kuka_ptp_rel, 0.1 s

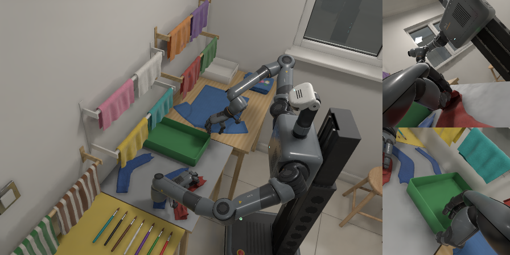R joints 56 117 -60 142 -107 46 -125, 401 -241 132, 0 0 -100, 100 5 0, 40, tips 17 19 123, 26 75 124, 6 75 124, -15 75 121. L joints 57 34 -57 58 146 -102 -102, 475 50 37, -49 -49 -72, 51 50 -70, 0, tips 16 -47 120, 24 -57 125, 6 -59 125, -13 -51 121. Torso joints 552. Base. Camera 465 1039 1346, 4 -73 -68, -99 -12 7

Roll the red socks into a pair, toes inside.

R: PTP_REL {A1 -0.01, A2 -0.05, A3 -0.01, A4 -0.05, A5 -0.01, A6 0.01, A7 -0.02}
R: GRIP(39.9)
L: PTP_REL {A1 0.12, A2 0.25, A3 -0.11, A4 0.51, A5 -0.29, A6 0.37, A7 0.21}
L: SET_thumb({thumb_x -0.9, thumb_y 3.6, thumb_z 2.4})
L: SET_index({index_x 0.4, index_y -1.7, index_z 0.7})
L: SET_middle({middle_x 0.0, middle_y -1.6, middle_z 1.0})
